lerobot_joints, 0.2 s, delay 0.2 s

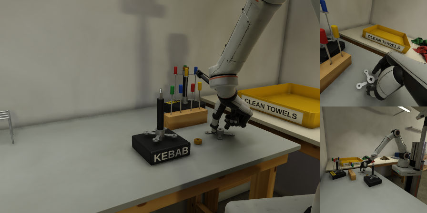R joints -8 27 115 -88 34 139, 694 -3 33, 32 15 -94, 44 -90 0, 29, tips 21 31 176, 21 102 178, 9 62 105, -14 58 94, -31 55 84. Torso joints 483. Camera -236 371 417, 95 -13 -30, -14 -99 1
{"j1.pos": -8.1, "j2.pos": 27.2, "j3.pos": 115.0, "j4.pos": -87.7, "j5.pos": 34.3, "j6.pos": 138.9, "grip.pos": 22, "thumb_x.pos": 21.1, "thumb_y.pos": 31.2, "thumb_z.pos": 176.4, "index_x.pos": 21.3, "index_y.pos": 102.0, "index_z.pos": 178.3, "middle_x.pos": 8.6, "middle_y.pos": 61.8, "middle_z.pos": 105.1, "ring_x.pos": -13.8, "ring_y.pos": 57.5, "ring_z.pos": 93.5, "little_x.pos": -30.7, "little_y.pos": 55.4, "little_z.pos": 84.3, "t1.pos": 483.2}

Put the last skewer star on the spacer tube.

{"j1.pos": -8.3, "j2.pos": 28.6, "j3.pos": 114.6, "j4.pos": -89.8, "j5.pos": 34.3, "j6.pos": 141.5, "grip.pos": 14, "thumb_x.pos": 21.1, "thumb_y.pos": 37.3, "thumb_z.pos": 176.4, "index_x.pos": 21.6, "index_y.pos": 92.5, "index_z.pos": 178.4, "middle_x.pos": 8.4, "middle_y.pos": 62.2, "middle_z.pos": 104.9, "ring_x.pos": -13.9, "ring_y.pos": 57.6, "ring_z.pos": 92.7, "little_x.pos": -30.4, "little_y.pos": 55.3, "little_z.pos": 84.3, "t1.pos": 483.2}
